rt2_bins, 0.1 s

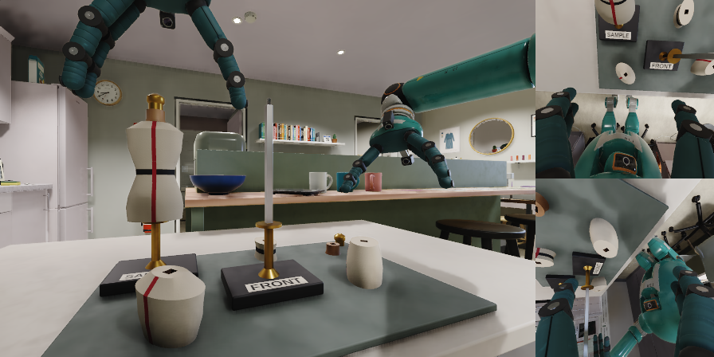R 481 -346 166, -40 53 -75, -88 -46 14, 126, tips 0 -75 146, 12 74 147, -12 74 147. L 439 -10 263, 0 0 -100, 0 -100 0, 126, tips 0 75 145, 12 -74 147, -12 -74 147. Base. Head -19 0. Camera 179 -29 170, 95 -33 0, -33 -95 0

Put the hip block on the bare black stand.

0 132 132 127 131 123 143 0 128 128 128 128 128 128 128 128 128 128 128 128 128 128 128 0 128 128 128 128 128 128 128 128 128 128 128 128 128 128
